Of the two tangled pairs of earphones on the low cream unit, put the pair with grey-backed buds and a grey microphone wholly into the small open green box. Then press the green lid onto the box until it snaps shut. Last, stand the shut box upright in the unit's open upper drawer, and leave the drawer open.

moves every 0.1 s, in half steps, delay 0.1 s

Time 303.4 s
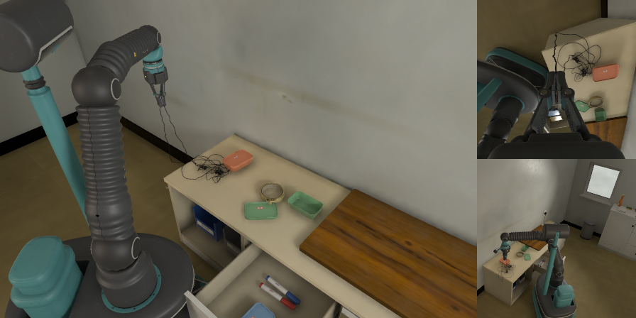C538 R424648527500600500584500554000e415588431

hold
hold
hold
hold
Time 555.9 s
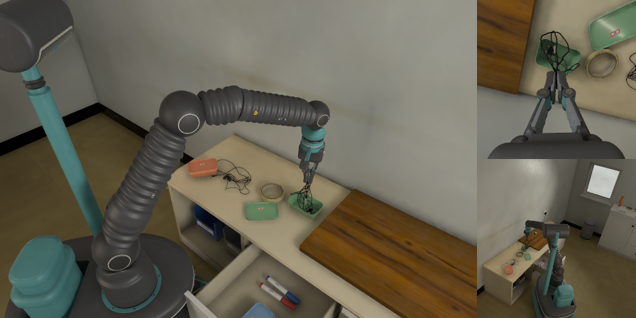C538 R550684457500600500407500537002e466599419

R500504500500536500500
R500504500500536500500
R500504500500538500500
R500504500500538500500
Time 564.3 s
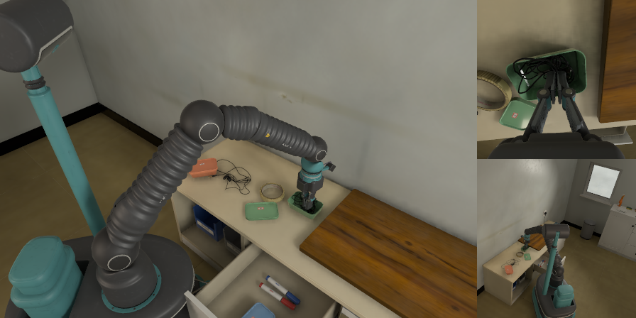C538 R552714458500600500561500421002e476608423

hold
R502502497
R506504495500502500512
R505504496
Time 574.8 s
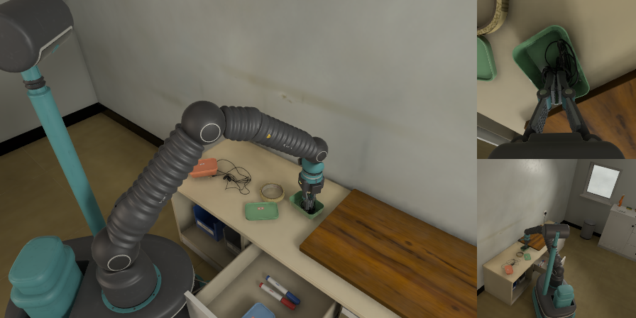C538 R553715458500600500598500517001e476608423

R501500498500562500500
R501500498500560500500
R500500500500560500500
R501500498500562500500
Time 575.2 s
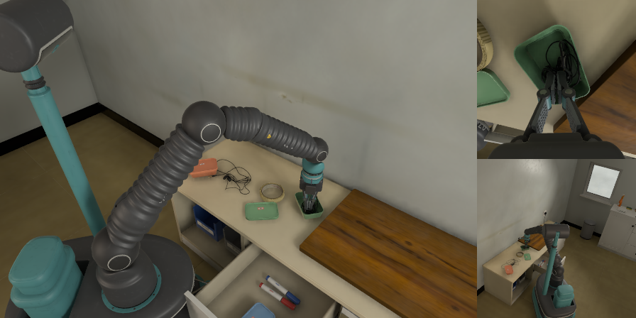C538 R553715458500600500596500473001e476609423

R501500498500562500500
R501500498500562500500
R500498500500558500500
R500500500500536500500
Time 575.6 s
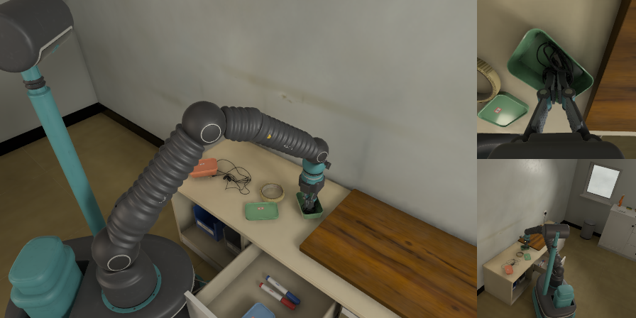C538 R553715457500600500575500434001e477609423

hold
R500500500
hold
hold
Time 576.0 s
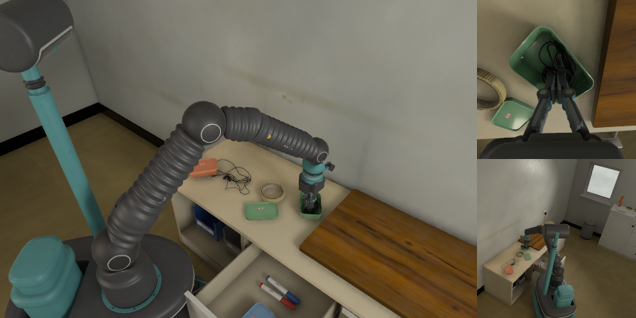C538 R553715457500600500568500426001e477609423

hold
R500500500500492500500
R500500500500480500500
R500500500500470500500
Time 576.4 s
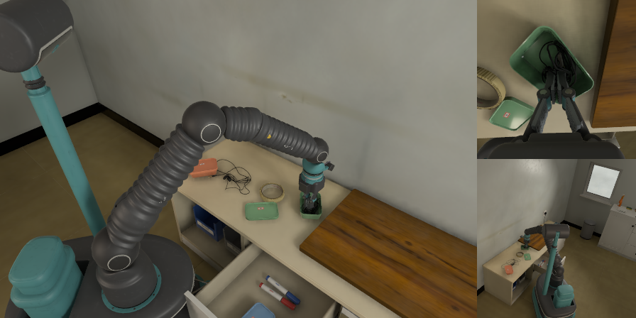C538 R553715457500600500571500429001e477609423

R500500500500464500500
R500500500500462500500
R500500500500464500500
R500500500500470500500
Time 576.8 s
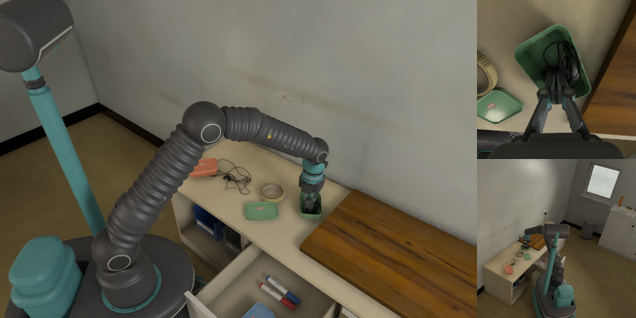C538 R553715457500600500586500450001e477609423

R500500500500478500511
R500500500500488500500
hold
hold
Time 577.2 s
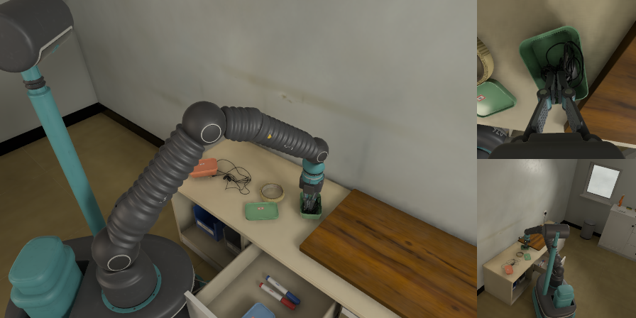C538 R553715457500600500592500462002e477609423

hold
hold
hold
R500490500
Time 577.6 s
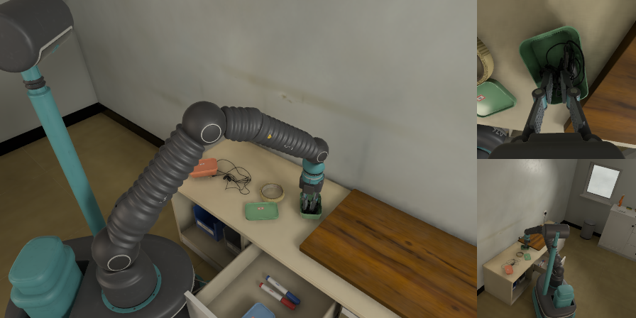C538 R553715457500600500592500462013e477609423

R500482500
R500476500
R500478500
R500476500
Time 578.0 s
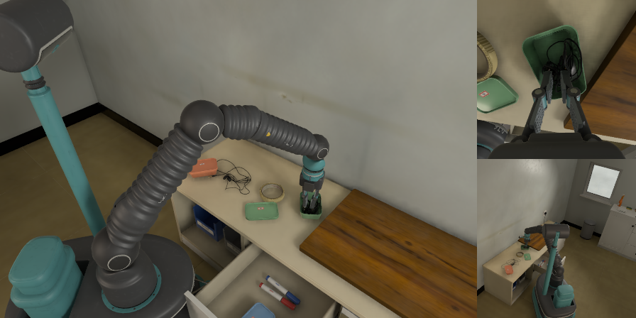C538 R553711457500600500592500462013e476608423

R501476498
R501468498
R500462500
R500458500
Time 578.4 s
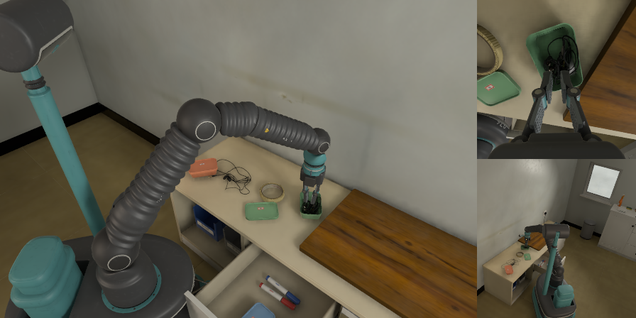C538 R553705457500600500592500462012e474606422

R500462500
R500476500
hold
R500500500
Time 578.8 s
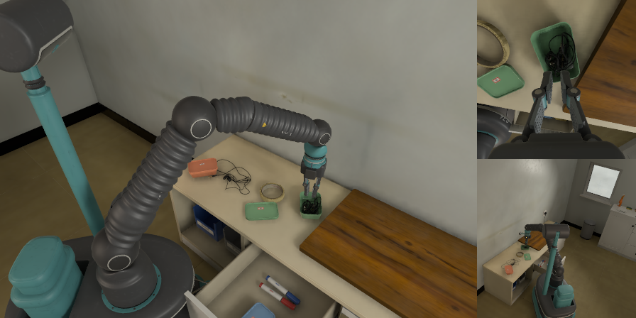C538 R553699457500600500592500462013e472604421

hold
R502500501500498500519
R508506506500492500500
R517512511500484500500
R528518516500476500500
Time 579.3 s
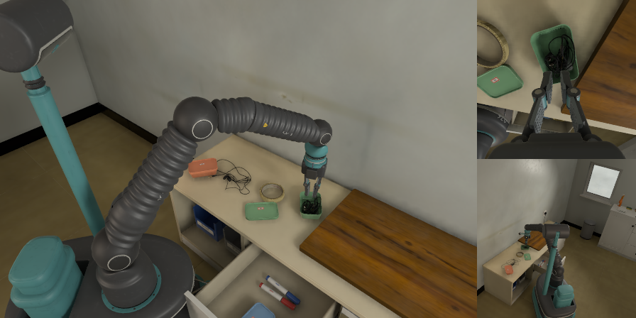C538 R554700458500600500594500465013e472605421

R533520520500472500500
R529520518500474500500
R523518513501478498500
R515520509501486498500
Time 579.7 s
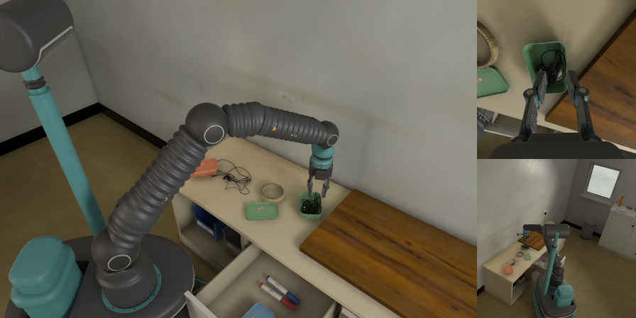C538 R560704462500600500599500483032e478610424

R506526505
R502530501
R501528498500500500500
R501518498
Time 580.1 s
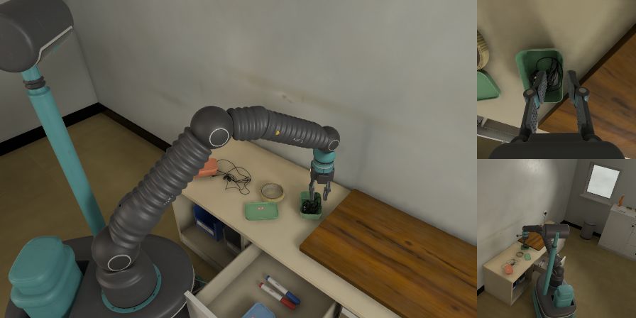C538 R562709463500600500599500488032e481613426

R500506500
hold
R500498500500500500469
hold
hold
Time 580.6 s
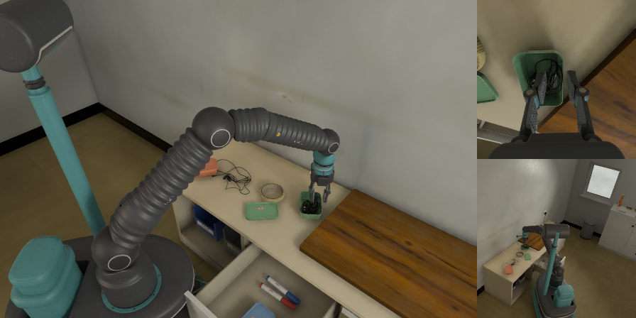C538 R562711463500600500599500488032e481614426

hold
hold
hold
hold
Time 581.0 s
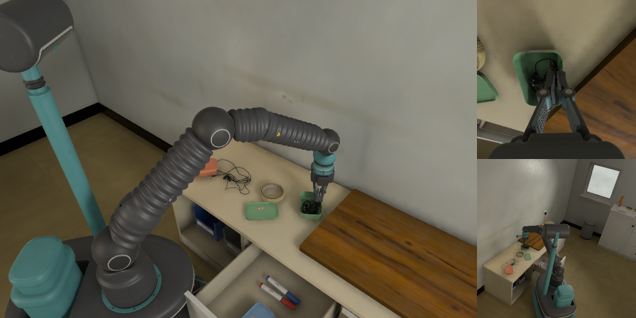C538 R562711463500600500599500488001e481614426

hold
hold
R492502501
R484502505
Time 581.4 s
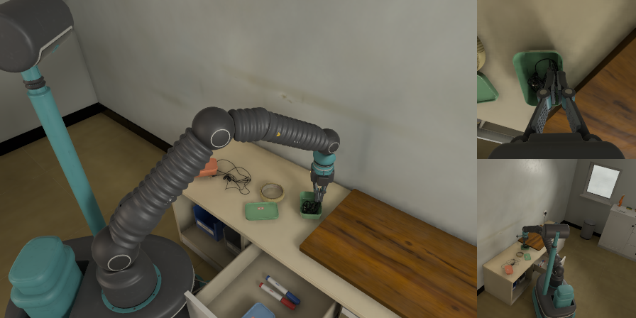C538 R562711463500600500599500488001e481614426

R481502505
R482502504500498500500
R485504503500494500500
R489506504500488500500
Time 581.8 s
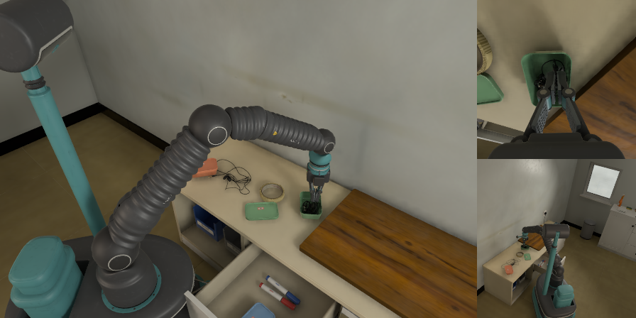C538 R558711464500600500599500488001e479612426

R490510503500480500500
R489512501500476500500
R489510501500478500500
R492508501500484500500
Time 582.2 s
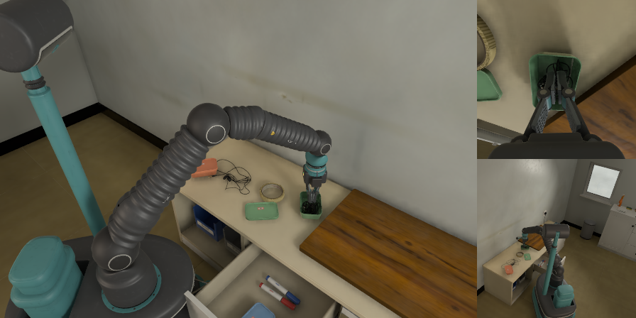C538 R556713464500600500600500501001e478612426

R494504501500490500500
hold
R500500500
hold
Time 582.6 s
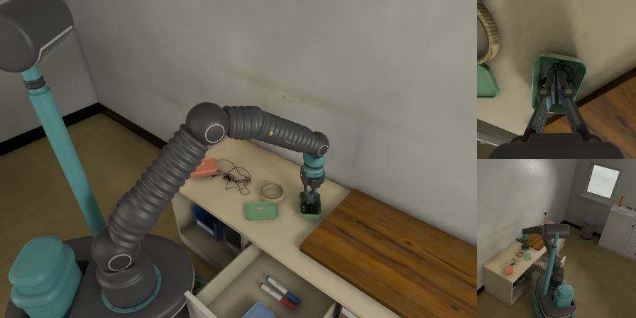C538 R555714464500600500600500509001e478611427

hold
hold
hold
hold
